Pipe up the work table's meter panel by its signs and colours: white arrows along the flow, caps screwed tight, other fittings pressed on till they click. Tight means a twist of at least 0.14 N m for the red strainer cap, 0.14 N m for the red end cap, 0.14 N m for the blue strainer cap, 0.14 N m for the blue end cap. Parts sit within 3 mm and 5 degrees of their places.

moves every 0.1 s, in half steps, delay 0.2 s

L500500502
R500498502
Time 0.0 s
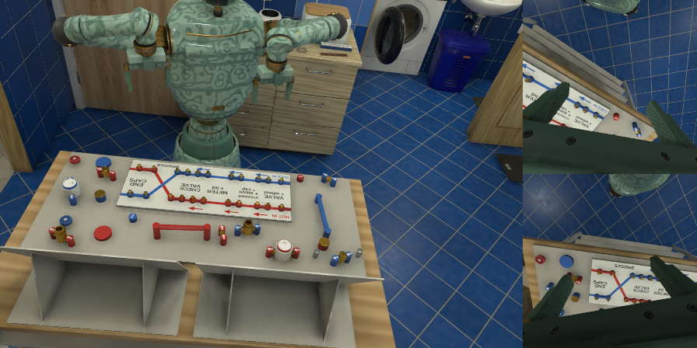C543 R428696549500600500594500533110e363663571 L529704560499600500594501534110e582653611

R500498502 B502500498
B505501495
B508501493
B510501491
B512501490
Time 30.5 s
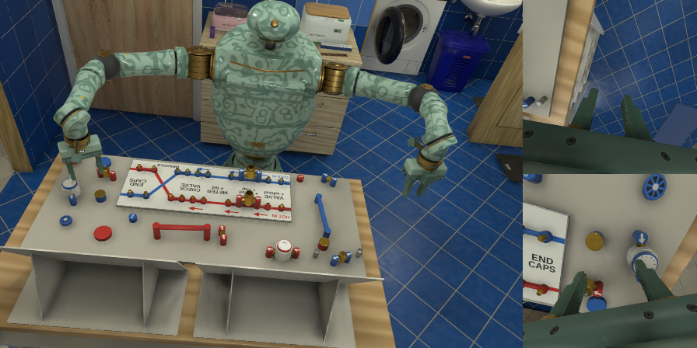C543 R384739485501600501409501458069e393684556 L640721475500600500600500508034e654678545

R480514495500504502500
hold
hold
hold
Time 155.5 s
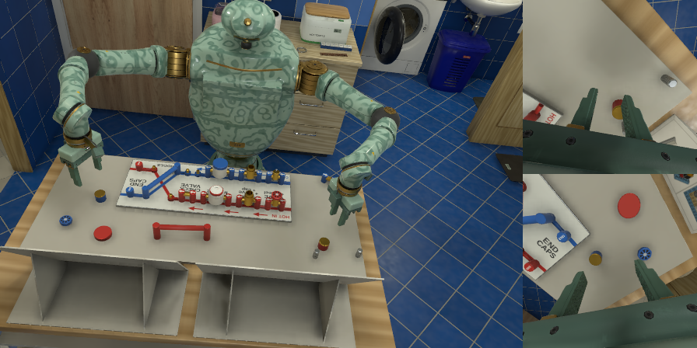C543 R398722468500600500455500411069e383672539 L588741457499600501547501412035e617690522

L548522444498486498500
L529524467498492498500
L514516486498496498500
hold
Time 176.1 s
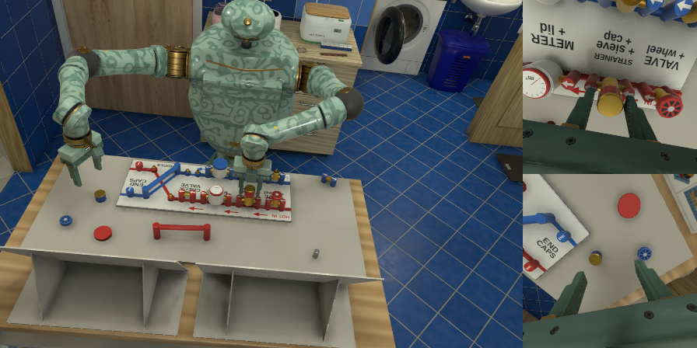C543 R398722468500600500455501411069e383671539 L516740483500600500599500510043e580663508

hold
L500498500500506500500
L500498500500534500500
L500498500500562500493
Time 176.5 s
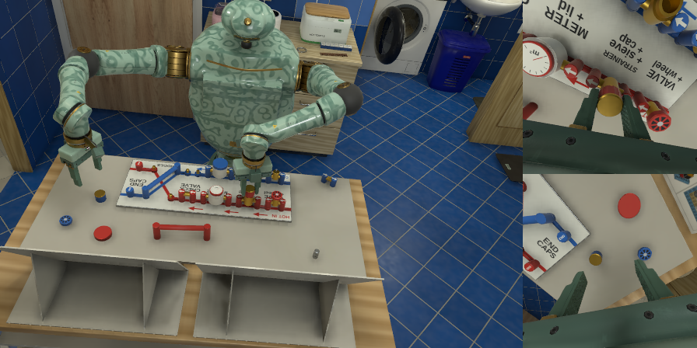C543 R398722469500600500455501411069e383672539 L516740483501600500597500524032e580662508

L500500500500588500504
L500500500502604500500
L500500500502608500500
L500500500502610500500
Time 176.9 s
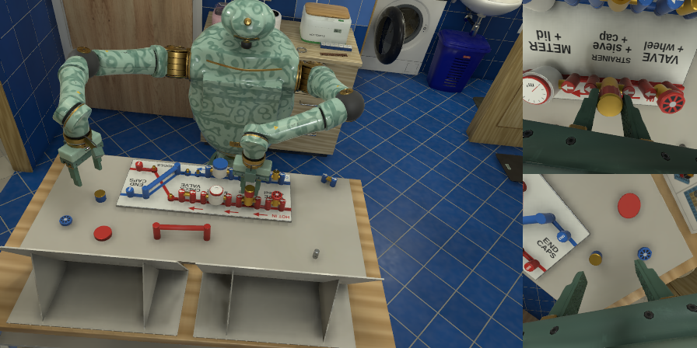C543 R398722469500600500455501411069e383671539 L516740483500600500593500464032e582668506

L500500500502610500500
L500500500500610500500
L500500500500610500500
L500500500502610498500
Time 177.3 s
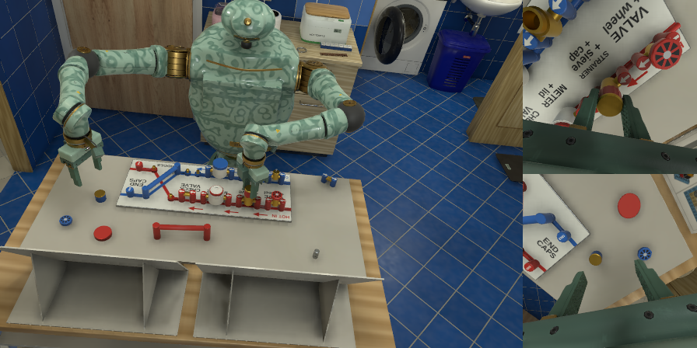C543 R398722469500600500455501411069e383671539 L516740483500600500537500407032e585677505

L500500500500610498500
L500500500500610500500
L500500500502610500500
L500500500502610498500
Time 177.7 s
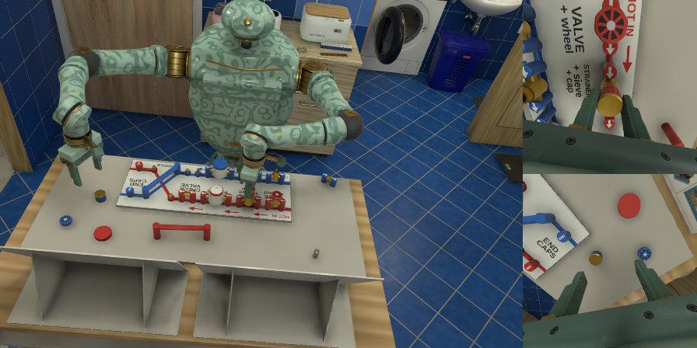C543 R398722468500600500455501411069e383672539 L516740483500600500457500410032e585685505

L500500500502610498500
L500500500502610498500e496542500
L500500500502610498500
L500500500502610500500
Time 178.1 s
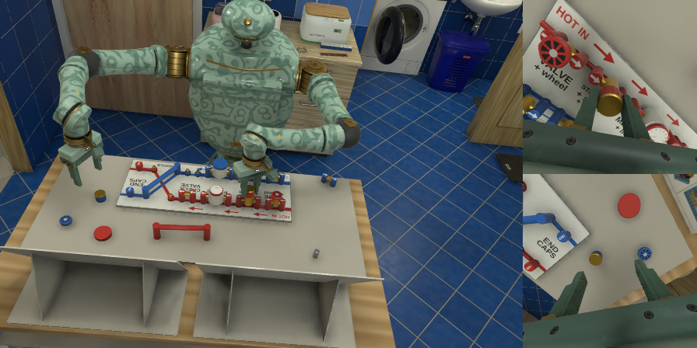C543 R398722469500600500455501411069e383672539 L516740483500600500404500471032e585693505

L498500500500610500500
L498500500500610498500
L500500500502610498500
L500500500502610498500e486540504
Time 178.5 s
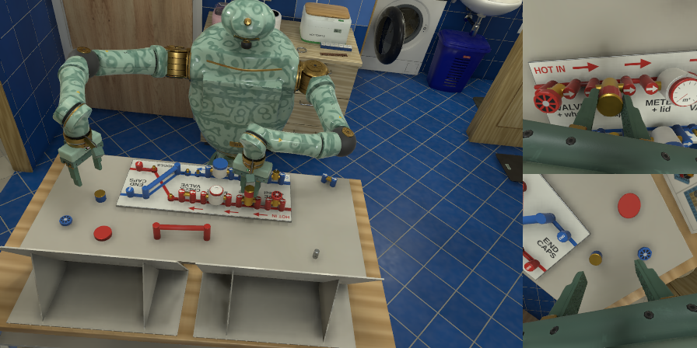C543 R398722469500600500455500411069e383672539 L516740483500600500414500551032e584701505

L500500500500610500500e488532504
L498500500500610500500
L498500500500610500500
L498500500500608500500
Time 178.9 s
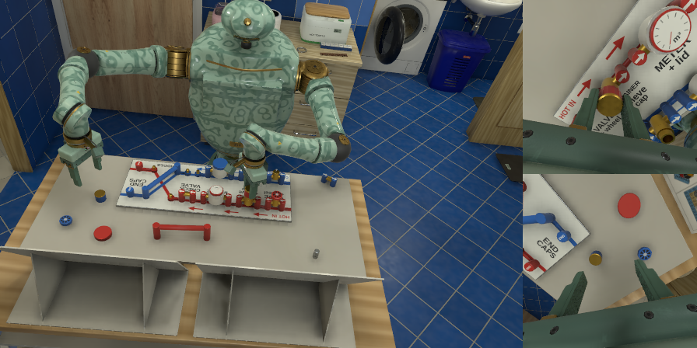C543 R398722469500600500455500411069e383672539 L516740483500600500479500598032e581707506

L498500500500592500500
L498500500502570500500
L498500500500540500500
hold
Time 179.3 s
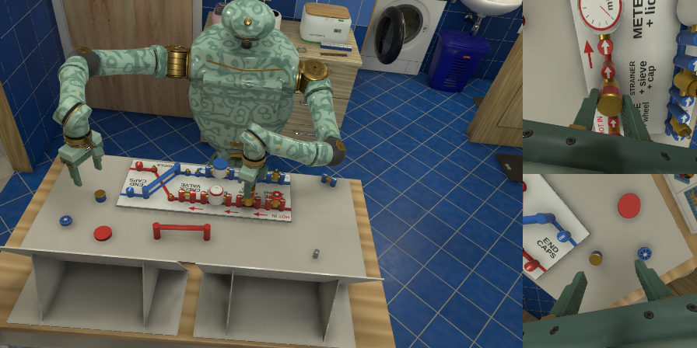C543 R398722469500600500455501411069e383672539 L516741483500600500545500589032e579713507

hold
L500500500500500500500
hold
hold
hold
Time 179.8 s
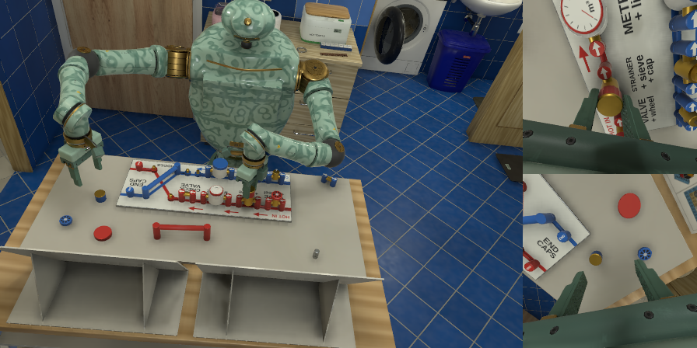C543 R398722469500600500455501411069e383672539 L516741483500600500551500586032e579713507

L498500500500502500511
L498500500500500498500
L498500500500474500500
L498500500500442500500
L498500500500414500500
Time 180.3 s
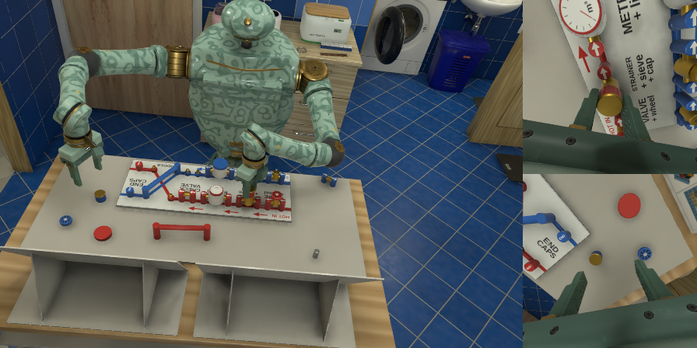C543 R398722469500600500455500411069e383672539 L516741483500600500550500587032e579712507

L498500500500398500500
L500498502498392500500e514468496
L502498504498392500500
L500498504500392502500
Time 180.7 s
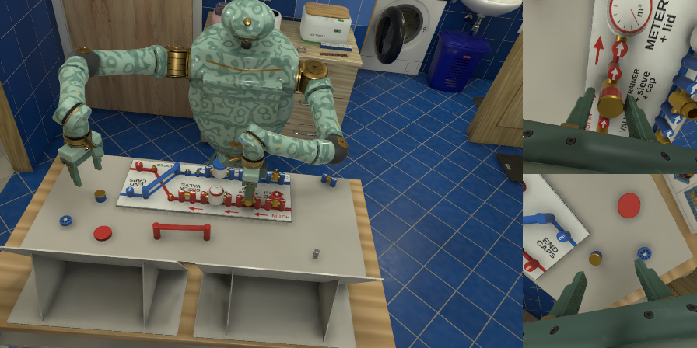C543 R398722468500600500455501411069e383671539 L515741483500600500486500599043e581706506

L500498500500392502500
L500498500498392500500
L500498502498392500500e506468498
L500498502498392500500
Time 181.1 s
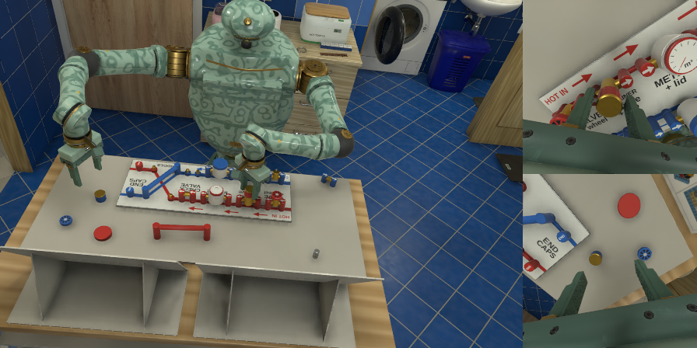C543 R398722468500600500455501411069e383671539 L515741483500600500418500558043e584697505

L500498502500392502500
L500498502500392502500
L502498502500392500500
L500498502500392500500
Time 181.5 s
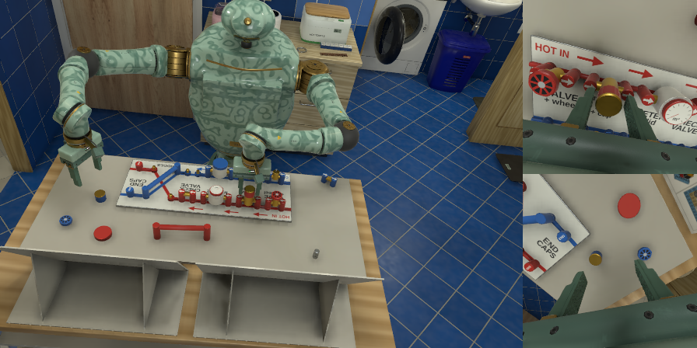C543 R398722468500600500455501411069e383671539 L515741483499600500402500480043e585690505

L500498500498392500500
L500500500498392500500
L500498502500392500500
L500498502500392502500
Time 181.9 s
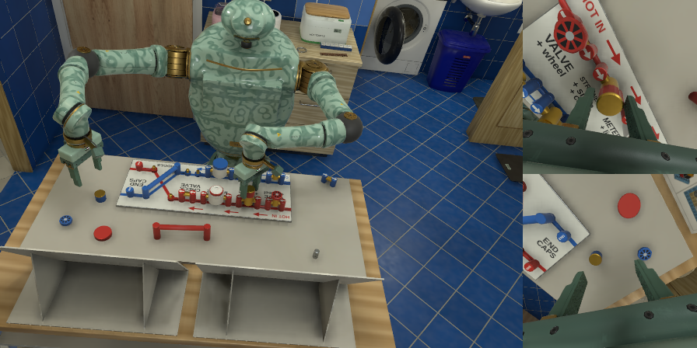C543 R398722468500600500455501411069e383671539 L515741483500600500447500415043e585682505

L500498502498392502500
L500498502500392500500
L500498502500392500500
L500498500500392500500
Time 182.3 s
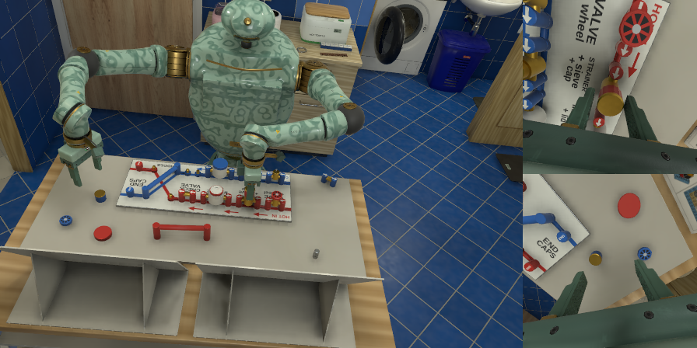C543 R398722468500600500455501411069e383671539 L515741483500600499526499403043e584674506

L500498502500392500500
L500498502498392500500
L502498502498400500500
L500498502500430502500
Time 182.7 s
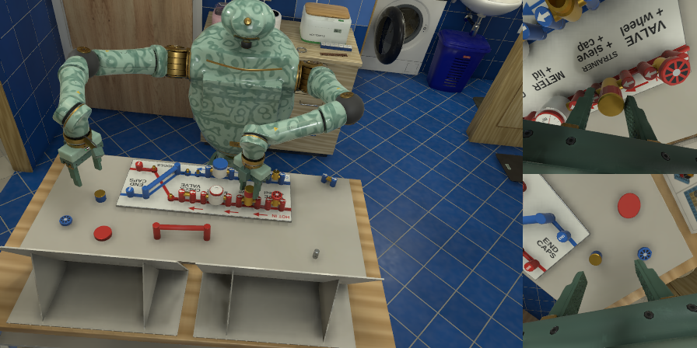C543 R398722468500600500455501411069e383671539 L515741483500600500588500452043e581666507

L500498500500464502483
hold
L500498500500506500500
L498500502500534500500
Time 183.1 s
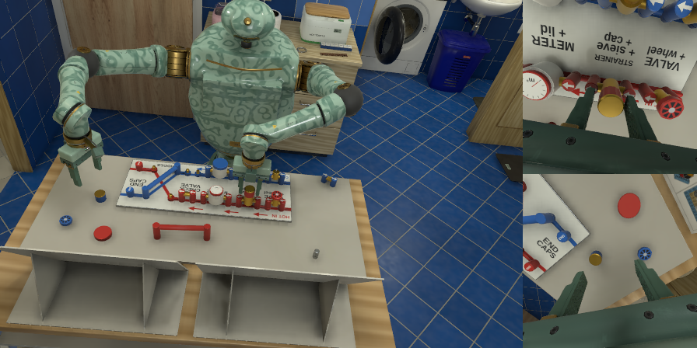C543 R398722468500600500455501411069e383671539 L516741483500600500600500495032e580662508

L498500502500560500500
L498500502500582500493
L498500502502598500504
L498500502502606500500
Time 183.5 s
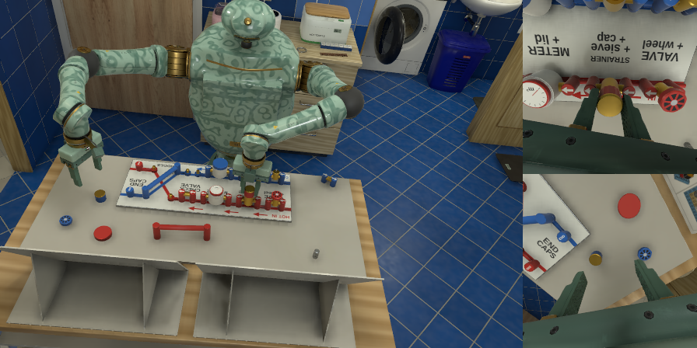C543 R398722468500600500455501411069e383671539 L516741483500600500594500465032e582666507

L498500502500606500500
L498500502500606500500
L498500502502608500500
L498500502502608500500
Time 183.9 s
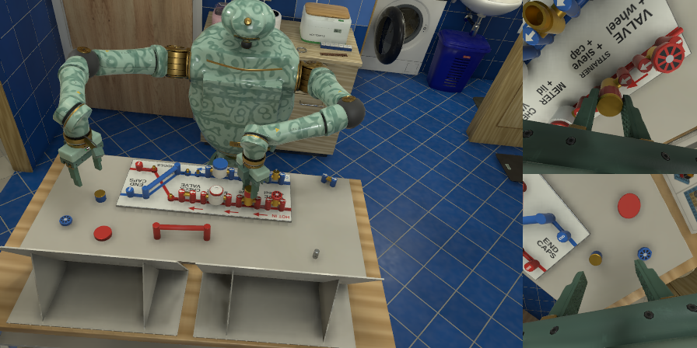C543 R398722468500600500455501411069e383671539 L516741483500600500544500410032e584674506

L498500502500606500500
L498500502500606500500
L498500502502608500500
L498500504502608500500
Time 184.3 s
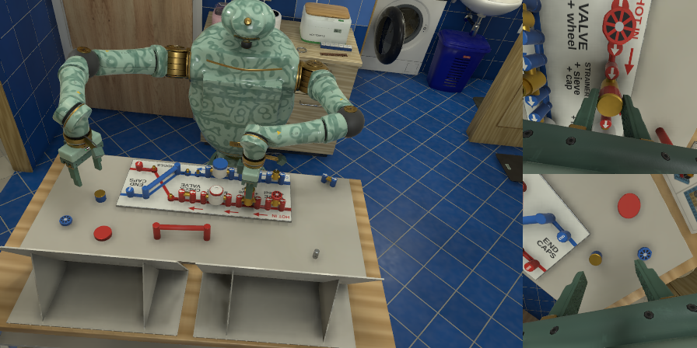C543 R398722468500600500455501411069e383671539 L516741483500600500467500406032e585682505

L498500504502606500500
L498500504502606498500
L498500504500608498500
L498500504502608500500
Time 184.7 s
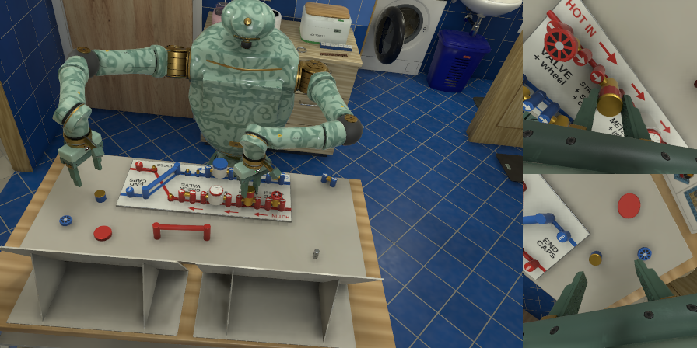C543 R398722468500600500455501411069e383671539 L516741483500600500410500457032e585689505

L498500504502606500500
L498500504502606500500e490542500
L498500504502606500500
L498500504500608500500
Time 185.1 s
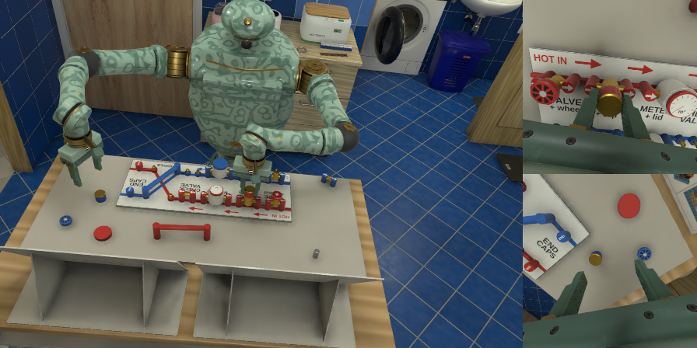C543 R398722468500600500455501411069e383672539 L516741483500600500406500533032e584697505

L498500504500608500500
L498500504502606500500
L498500502502604500500e484538507
L498500502500590500500
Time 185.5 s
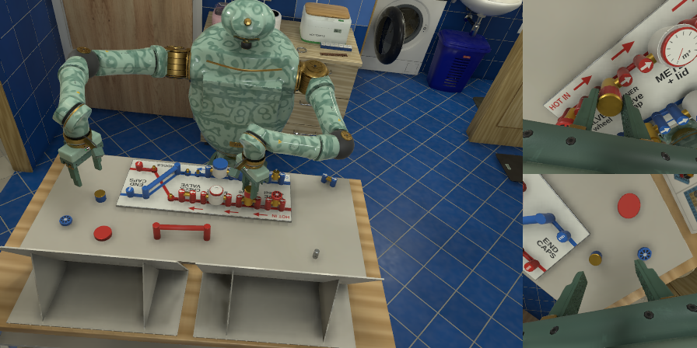C543 R398722468500600500455501411069e383672539 L516741483500600500457500590032e582704505

L498500502500570500500
L498500502502552500500
L498500502500538500500
L498500502500524500500
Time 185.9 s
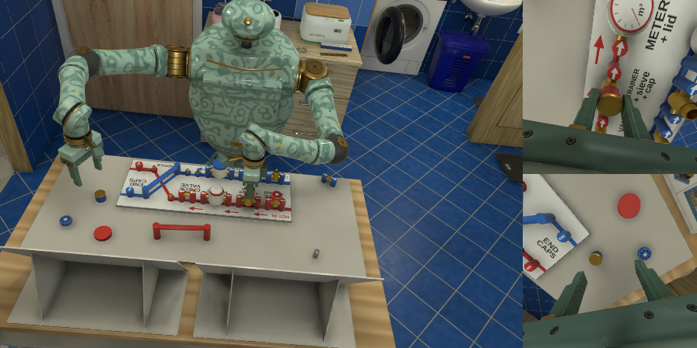C543 R398722468500600500455501411069e383671539 L516741483500600500514500599032e580709506

hold
hold
L498502502500502500513
hold
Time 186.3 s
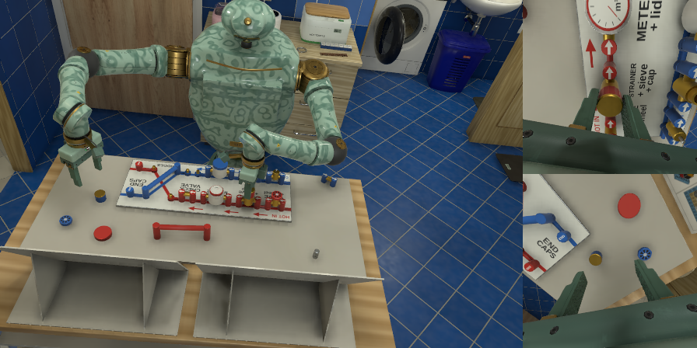C543 R398722468500600500455501411069e383671539 L516741483500600500527500596032e580710507

L500500502
L502494502
L502480500
L504466498500498500500
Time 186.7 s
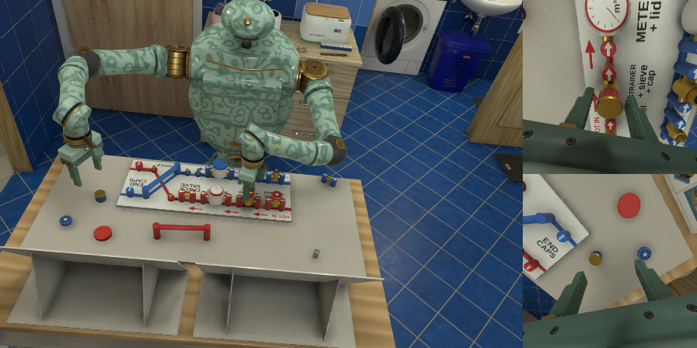C543 R398722468500600500455501411069e383671539 L515741483500600500528500596045e580710506

L521456483500486500500
L543456465500472500488
L564478446500458500500
L580504433500448500500e540504511
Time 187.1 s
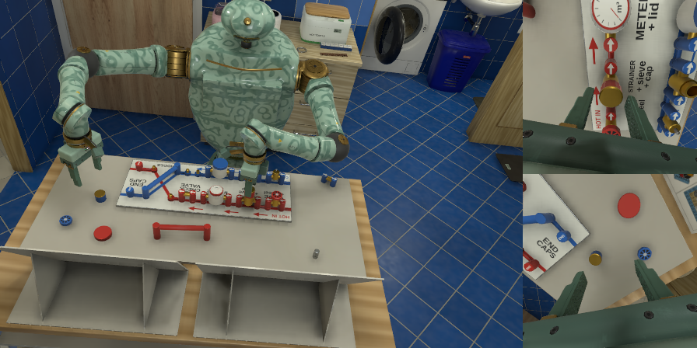C543 R398722469500600500455501411069e383671539 L518734481500600500521500598045e583702505

L586518429500444500500
L586522431498444500500
L586522431498444500500
L586522429498444500500
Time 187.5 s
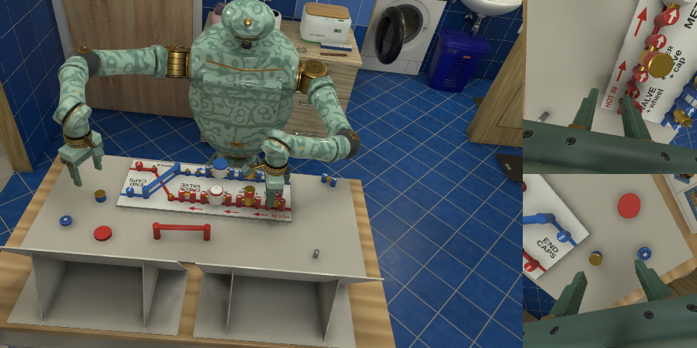C543 R398722468500600500455501411069e383672539 L535735466500600501482499598033e591703508

L586524429498444498500
L584524429498444498500
L580524433498446498500
L570526442498454498500
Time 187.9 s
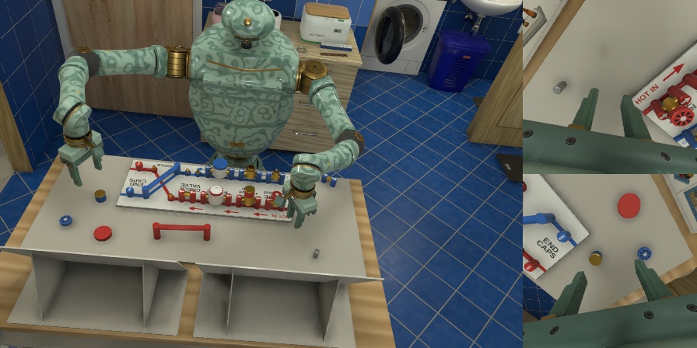C543 R398722468500600500455500411069e383672539 L554740451500600501443499582033e592704508

L551526458498468498500
L529524475498480500500
L512514490
L502504498498498498500
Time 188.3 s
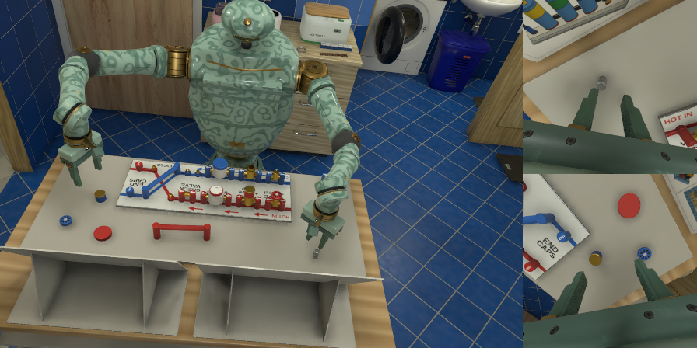C543 R398722468500600500455500411069e383672539 L567746439500600501421499562033e588704507

hold
hold
L500510500
L500522500
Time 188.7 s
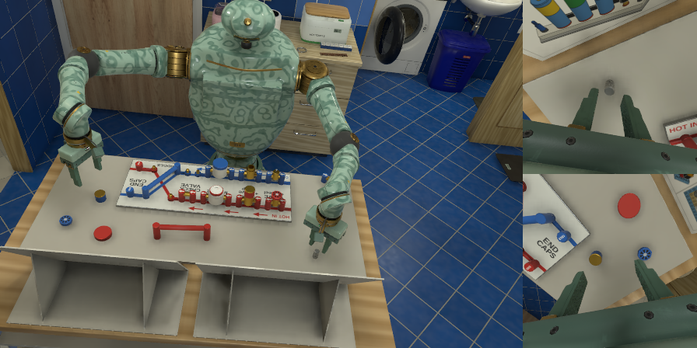C543 R398722468500600500455501411069e383672539 L568747439500600501420500560033e588704507

L500528500
L500526502
L500518502
L500508502
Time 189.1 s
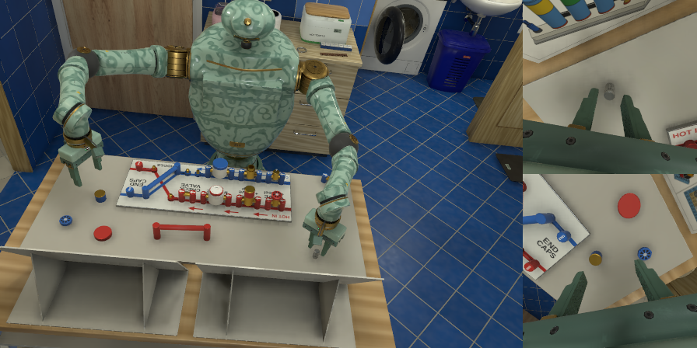C543 R398722468500600500455501411069e383672539 L568752438500600501420500560033e588707507

hold
hold
L500498500500500500467
hold
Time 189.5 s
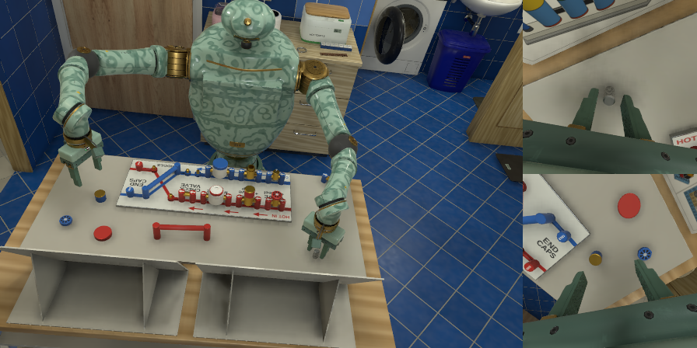C543 R398722468500600500455501411069e383672539 L568754438500600500420500560033e588707508

hold
hold
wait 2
L500482502
L496462506498498500500
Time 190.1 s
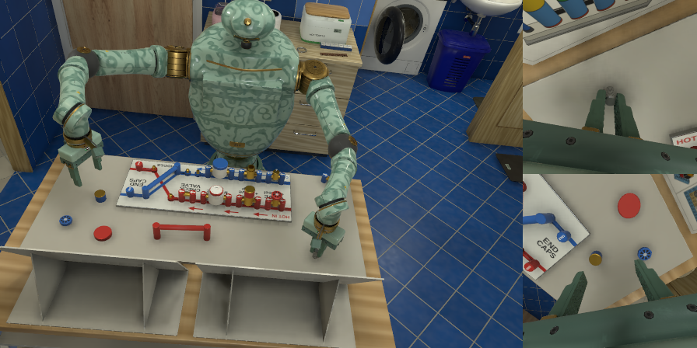C543 R398722468500600500455501411069e383672539 L568754438500600500420500560014e587707507

L485442522498490500500
L471430543500484500500
L456438565500478500500
L445454582502472502500
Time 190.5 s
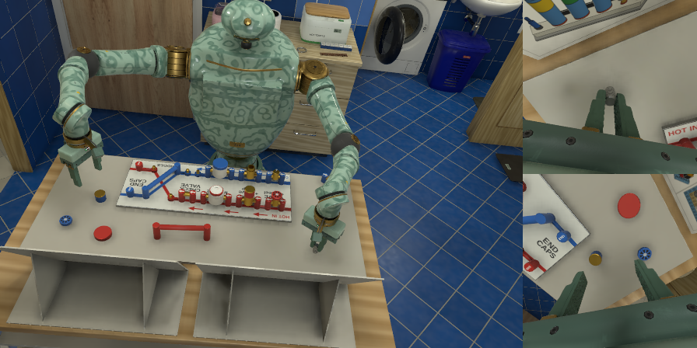C543 R398722468500600500455501411069e383672539 L565744442500600499417501556014e592704508

L439466592502468502500
L437474596502466502500
L435478598502466502500
L435476598502466502500
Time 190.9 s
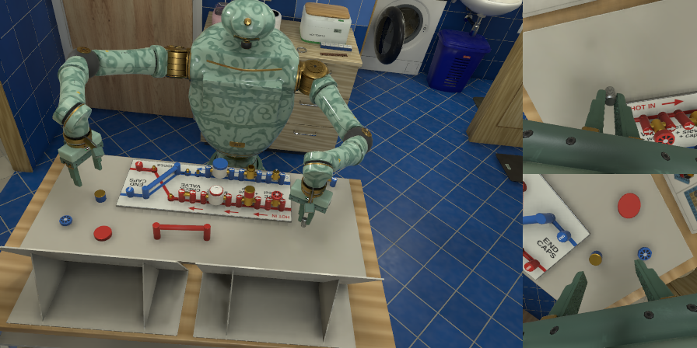C543 R398722468500600501455501411069e383672539 L554735459500600498407501537014e602699512

L435476596502466500500
L435476596502466500500
L435476596502466502500
L435476596502466502500
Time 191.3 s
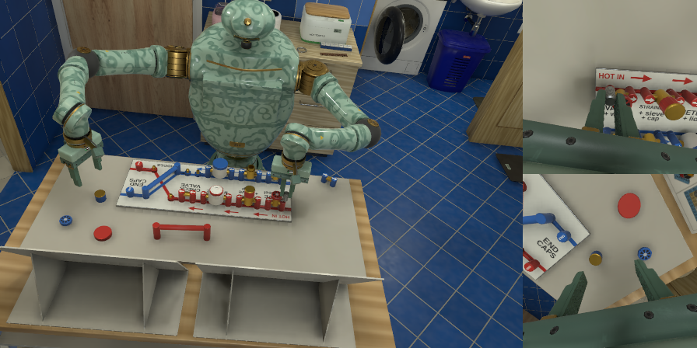C543 R398722468500600500455501411069e383672539 L540730480501600499401501513014e603690511

L435476596502468502500
L435480596502468502500
L439498590502468502500
L446516578502472500500
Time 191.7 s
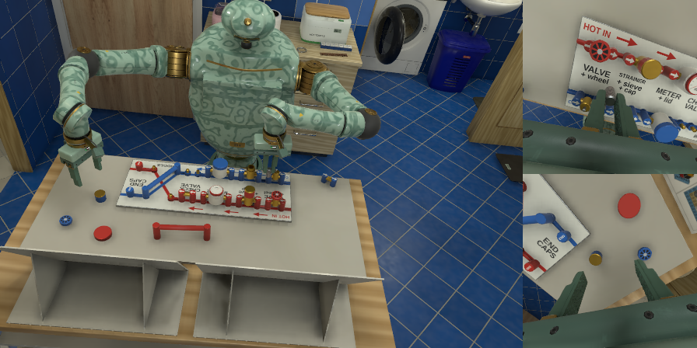C543 R398722468500600500455501411069e383672539 L526725500500600499401500489014e596679509

L466530551502482500500
L483532525
L494522508500498502500
Le500514498
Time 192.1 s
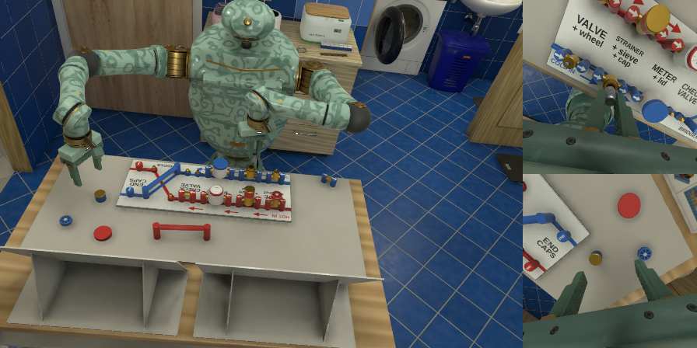C543 R398722469500600500455501411069e383672539 L517729514501600500404501472014e589678506

hold
hold
hold
L500504502
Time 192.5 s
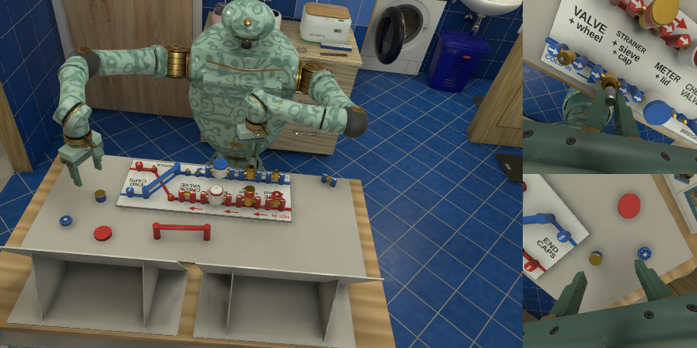C543 R398722468500600500455501411069e383672539 L517731514500600500404500472014e589680506

L500508504
L500510504
L500510502
L500510502
